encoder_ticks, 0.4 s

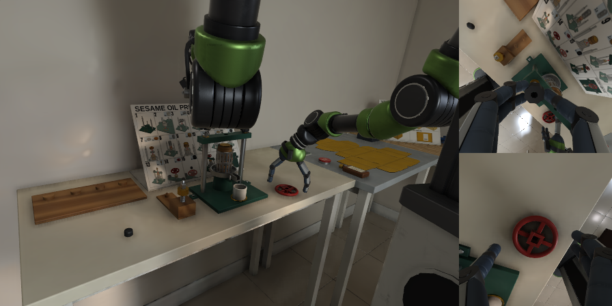R joints -3 13 62 37 -52 116, 575 -148 857, 0 0 -100, -65 -76 0, 113, tips 0 -66 146, 12 65 147, -12 65 147. L joints -5 11 101 12 -73 162, 589 155 1065, 0 0 -100, 92 -39 0, 22, tips 0 20 145, 12 -19 146, -12 -20 146. Torso joints 816. Base. Camera -207 314 1242, 91 -27 -31, -26 -96 8
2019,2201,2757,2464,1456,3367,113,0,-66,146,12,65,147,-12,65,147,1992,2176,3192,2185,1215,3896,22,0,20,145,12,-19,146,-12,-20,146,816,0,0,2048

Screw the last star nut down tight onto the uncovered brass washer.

2019,2201,2757,2464,1456,3367,114,0,-66,145,12,65,146,-12,65,146,1992,2172,3179,2182,1231,3898,7,0,11,142,12,-11,144,-12,-13,144,816,0,0,2048
